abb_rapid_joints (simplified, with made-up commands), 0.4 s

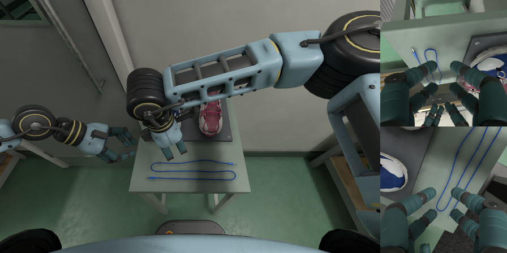R joints 105 4 -99 105 -83 85 75, 357 52 959, 10 -10 -99, -91 -42 -5, 20, tips 18 -18 131, 19 18 131, -19 18 131, -19 -18 131. L joints 80 92 -94 135 -74 50 28, 362 191 925, 12 -60 -79, 99 -2 16, 17, tips 19 17 131, 19 -17 131, -19 -16 131, -19 17 131. Torso joints 681. Base. Head 0 55. Camera 140 2 1370, 56 0 -83, 0 -100 0
T_ROB_R: MoveAbsJ [104.7,4.2,-99.2,105.5,-83.4,85.0,74.9], v10, fine, tool0;
T_ROB_R: g_MoveTo 19.6;
T_ROB_R: Set_thumb [18.5,-17.9,131.3];
T_ROB_R: Set_index [18.6,17.9,130.8];
T_ROB_R: Set_middle [-18.6,18.0,131.3];
T_ROB_R: Set_ring [-18.6,-18.0,131.3];
T_ROB_L: MoveAbsJ [79.6,91.7,-94.3,135.3,-74.1,49.7,28.2], v10, fine, tool0;
T_ROB_L: g_MoveTo 17.2;
T_ROB_L: Set_thumb [18.8,16.6,131.1];
T_ROB_L: Set_index [18.6,-16.8,131.5];
T_ROB_L: Set_middle [-18.6,-16.4,131.0];
T_ROB_L: Set_ring [-18.6,16.6,130.9];
Set_torso [681.2];
Set_base [0.0,0.0,0.0];
Set_head [0.1,55.0];

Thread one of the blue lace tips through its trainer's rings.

T_ROB_R: MoveAbsJ [102.0,-2.9,-99.7,102.0,-81.1,83.2,97.0], v150, fine, tool0;
T_ROB_R: Set_thumb [18.5,-17.8,131.4];
T_ROB_R: Set_index [18.6,17.8,130.9];
T_ROB_R: Set_middle [-18.6,17.6,131.2];
T_ROB_R: Set_ring [-18.6,-17.6,131.2];
T_ROB_L: MoveAbsJ [77.4,97.2,-95.4,136.0,-73.3,53.2,25.3], v100, fine, tool0;
T_ROB_L: Set_thumb [18.8,17.0,131.1];
T_ROB_L: Set_index [18.6,-16.9,131.4];
T_ROB_L: Set_middle [-18.6,-17.0,131.0];
T_ROB_L: Set_ring [-18.6,17.0,130.9];
Set_base [0.0,0.1,0.0];
